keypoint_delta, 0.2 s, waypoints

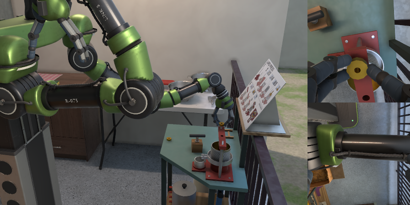R -248 192 752, 0 100 0, 98 0 -20, 126, tips 0 -75 146, 12 74 147, -12 74 147. L 348 726 1389, -2 100 1, 91 2 -42, 20, tips 0 19 146, 12 -18 146, -12 -19 147. Base. Camera 1762, 0 40 92, 100 1 0

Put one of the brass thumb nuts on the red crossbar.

R500500500 L500504499487500507515501494t500492498i500506498m500508498 B500500500
